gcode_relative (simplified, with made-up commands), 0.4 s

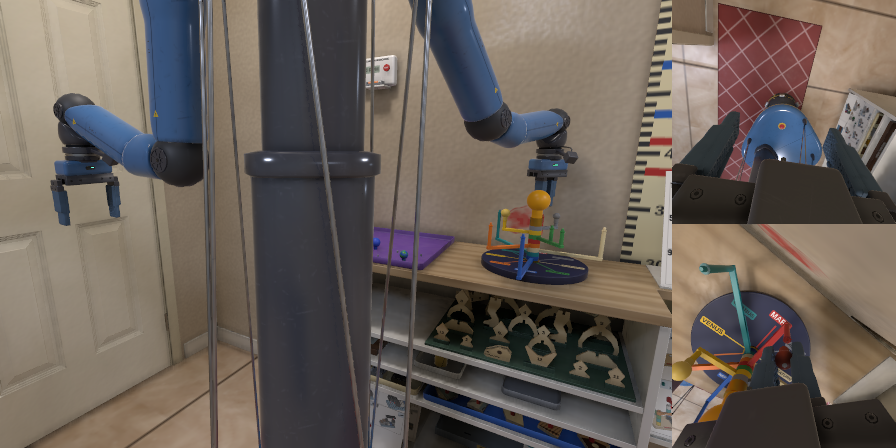R 347 -728 170, 1 1 -100, 13 -99 -1, 18. L 279 450 186, 2 3 -100, 76 -65 0, 94. Base. Camera -613 29 339, 97 -15 -21, -15 -99 -1

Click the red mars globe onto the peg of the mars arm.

T1 G91 G1 X-2.2 Y-5.1 Z1.1 A-0.1 B0.2 C0.0 S0.3
